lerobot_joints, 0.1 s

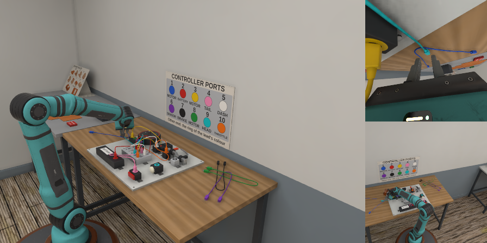R joints -7 -14 126 46 47 -77, 565 184 53, 37 58 -72, -84 54 0, 27. Base. Camera -463 -1189 725, 72 61 -33, 66 -75 3
{"j1.pos": -7.2, "j2.pos": -14.3, "j3.pos": 126.1, "j4.pos": 46.5, "j5.pos": 47.1, "j6.pos": -76.5, "grip.pos": 24, "forward.pos": 0.0, "left.pos": 0.0, "turn_left.pos": 0.0}

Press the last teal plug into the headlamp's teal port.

{"j1.pos": -8.9, "j2.pos": -11.6, "j3.pos": 122.8, "j4.pos": 39.2, "j5.pos": 51.3, "j6.pos": -74.5, "grip.pos": 24, "forward.pos": -0.1, "left.pos": -0.1, "turn_left.pos": 0.0}
